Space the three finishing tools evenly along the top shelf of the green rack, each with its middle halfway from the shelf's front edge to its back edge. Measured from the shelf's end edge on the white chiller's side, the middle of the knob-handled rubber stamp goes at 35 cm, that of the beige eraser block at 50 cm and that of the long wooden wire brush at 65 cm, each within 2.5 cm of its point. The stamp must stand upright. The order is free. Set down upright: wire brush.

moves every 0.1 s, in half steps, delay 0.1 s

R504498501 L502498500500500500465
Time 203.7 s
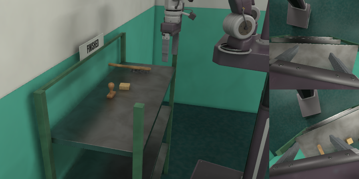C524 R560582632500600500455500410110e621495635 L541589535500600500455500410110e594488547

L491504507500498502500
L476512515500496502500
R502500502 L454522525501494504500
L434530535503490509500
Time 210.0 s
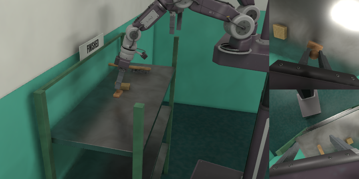C524 R560581632500600500455500410110e621495635 L485633547474596503492501400030e552526548

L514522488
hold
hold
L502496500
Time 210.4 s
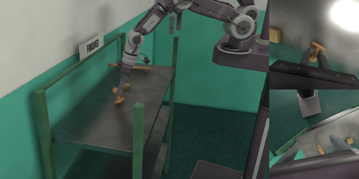C524 R560582633500600500455500410110e621495635 L486636545474597502492500400021e551527547

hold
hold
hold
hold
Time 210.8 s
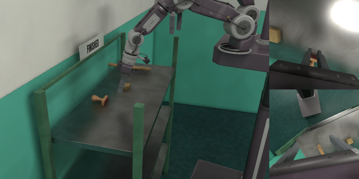C524 R560582632500600500455500410110e621495635 L486636545474597502492500400021e551527547

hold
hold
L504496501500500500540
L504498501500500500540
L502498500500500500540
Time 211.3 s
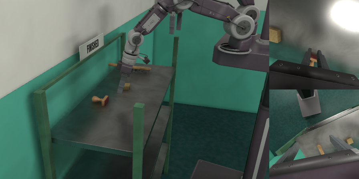C524 R560582632500600500455500410110e621495635 L486636545474597502492500400033e551527547

L502498500500500500528
hold
hold
hold
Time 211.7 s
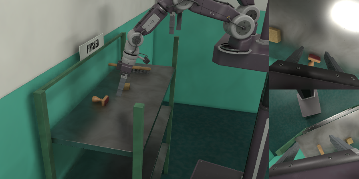C524 R560582632500600500455500410110e621495635 L486636545474597502492500400076e551528547

hold
L484494498501506506521
L463490492500512510500
L451492489500516512500
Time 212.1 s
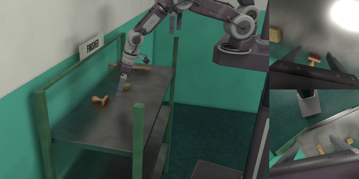C524 R560582632500600500455500410110e621495635 L483635545472596503489500401097e551529546

L451494489502518514500
L459502492502516512500
L470508497500512510500
L486506500
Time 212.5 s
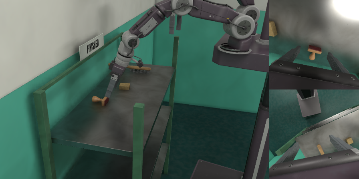C524 R560582632500600500455500410110e621495635 L473635543465593508478500402097e549535544

hold
hold
hold
hold
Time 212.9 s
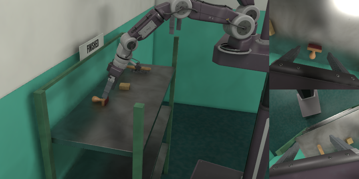C524 R560582632500600500455500410110e621495635 L472636543464593509476500403097e549536543

L493516503
L487532504
L485542506502500502500
L485540504
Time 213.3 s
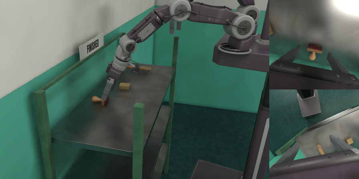C524 R560582632500600500455500410110e621495635 L470641543464593509477500403097e547543544

L490532502
L495520503
L499508504
hold
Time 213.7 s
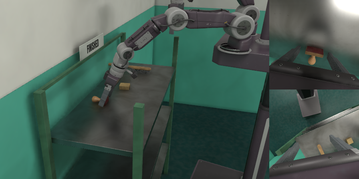C524 R560582632500600500455500410110e621495635 L468647544463593509476500403097e546549544

hold
hold
L502498500500500500460
L502498500500500500460
L504498501500500500460
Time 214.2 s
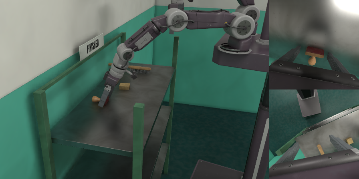C524 R560582632500600500455500410110e621495635 L467648544463592509476500403097e546550544

L504496501500500500462
hold
hold
hold
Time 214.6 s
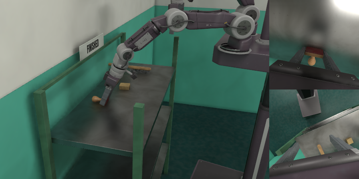C524 R560582632500600500455500410110e621495635 L467647544463593509476500403061e546550544

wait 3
L508478499500504500500
L519458495500510500500
L538458488500520500500
L558472480500530500500
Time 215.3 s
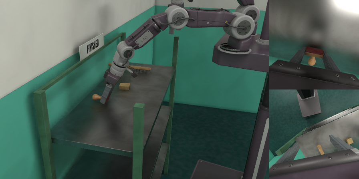C524 R560582632500600500455500410110e621495635 L469642543463592511472500404061e548542542

L566486478500536500500
L564494479500538500500
L560500481500538500500
L558500480500538500500
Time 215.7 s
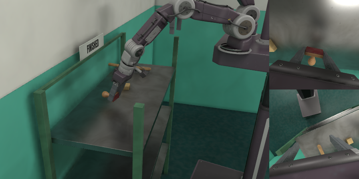C524 R560582632500600500455500410110e621495635 L482640538467592520448500414061e551534535

L557500482500538498500
L557500482500538498500
L559500483500538500500
L560500481500538500500
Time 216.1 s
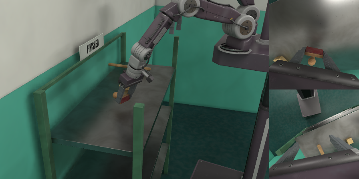C524 R560582632500600500455500410110e621495635 L493641534474592528427500432061e554532529

L560500481498538500500
L560500479498536500500
L562502479500534500500
L562504479500532498500
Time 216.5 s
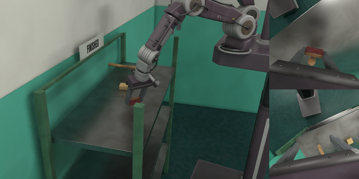C524 R560582632500600500455500410110e621495635 L506641529482592534411500454061e557530523

L551506481500528498500
L540510488500520500500
L527516494500512500500
L515516496
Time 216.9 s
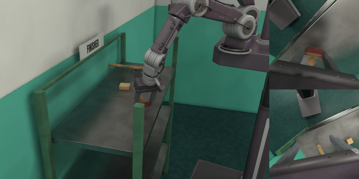C524 R560582632500600500455500410110e621495635 L515643526489592537404500470061e558531520

L506514499498502500500
L502510500
L502508500
L502504500
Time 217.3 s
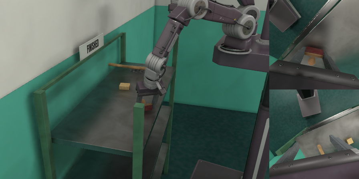C524 R560582632500600500455500410110e621495635 L516647525490593536404500472061e557533519

hold
hold
L504498501500500500537
hold
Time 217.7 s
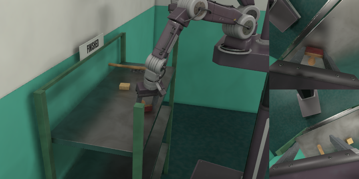C524 R560582632500600500455500410110e621495635 L516647525490593536404500472066e557534519

hold
hold
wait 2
L498490514488500496484
L496484526475500492500
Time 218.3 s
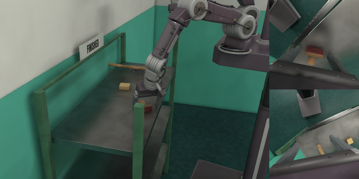C524 R560582632500600500455500410110e621495635 L516647525490593536404501472098e557532521

L495480532467500491500
L496480530465500491500
L496480526465500489500
L496482524465500489500
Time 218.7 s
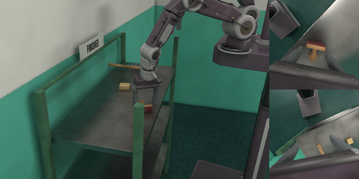C524 R560582633500600500455500410110e621495635 L515644531497599513404500472082e554525535

L495482521463500490500
L495480519463500490500
L497480520463500488500
L497480520465500489500
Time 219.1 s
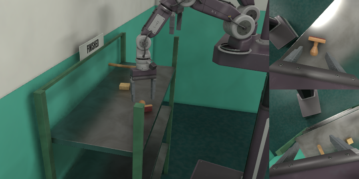C524 R560582632500600500455500410110e621495635 L513640536504599487404500472082e552525549

L497480522465500491500
L497478522463500490500
L496478524463500490500
L496478524465500491500
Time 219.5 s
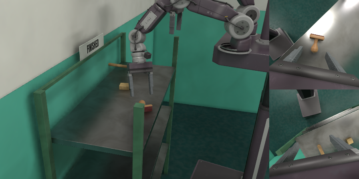C524 R560582632500600500455500410110e621495635 L512636540511592462404500472082e551531562

L497486522467500491500
L500496516471500492500
L503504505479500493500
L507508493484500496500
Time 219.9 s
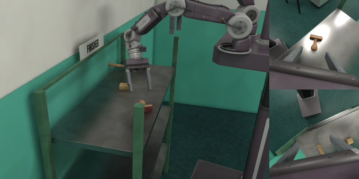C524 R560582632500600500455500410110e621495635 L511634544517580443404500472082e549542571

L505506491
L505502497
hold
hold
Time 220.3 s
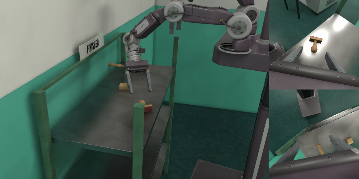C524 R560582632500600500455500410110e621495635 L511635543518577439404500472082e549545571

hold
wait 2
L502500500
hold
hold
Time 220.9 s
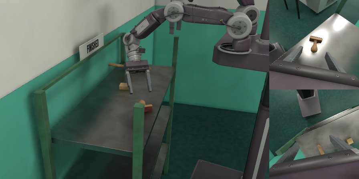C524 R560582632500600500455500410110e621495635 L511636543518577439404500472082e549545571

hold
L506514487500498500500
L510532475
L513542468498498500500
L513540468498498500500
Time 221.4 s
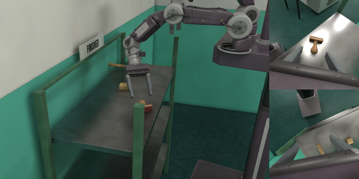C524 R560582632500600500455500410110e621495635 L512641539519577439404500471082e548548569

L510532475
L506520485
L505510493
hold
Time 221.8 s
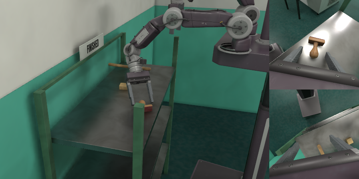C524 R560582632500600500455500410110e621495635 L513647535519576438405500470082e547552567

hold
hold
L502496500500498500460
L502496500500498500460
L504498501500500500460
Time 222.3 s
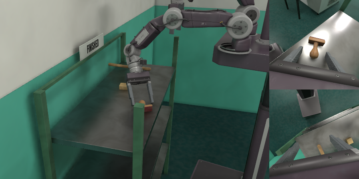C524 R560582632500600500455500410110e621495635 L513647535520576439405500470082e547552567

L504498501500500500460
L502498500500500500472
hold
hold
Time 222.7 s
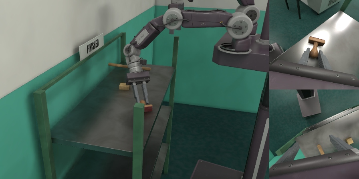C524 R560582632500600500455500410110e621495635 L513647535520576439405500470029e547552567

hold
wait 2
L502478502502500502500
L497462504506500503500
L493462505517500507500
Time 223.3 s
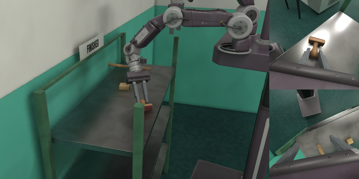C524 R560582632500600500455500410110e621495635 L513643535519578440405500470029e547548566

L491472507529500508500
L489478508535500511500
L486482510537500512500
L484486510537498512500
